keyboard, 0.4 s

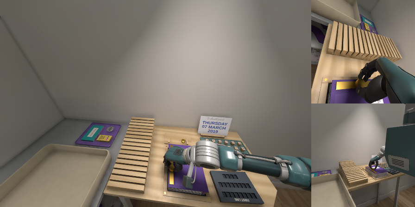R 77 524 248, 0 100 1, -79 0 61, 17, tips 16 30 124, 24 62 125, 5 63 125, -10 43 56, -22 42 51. Base. Camera 608, 0 55 84, 100 0 0

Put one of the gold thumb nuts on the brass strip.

> f9 x15 index -1 -1 0 middle 1 -1 -1
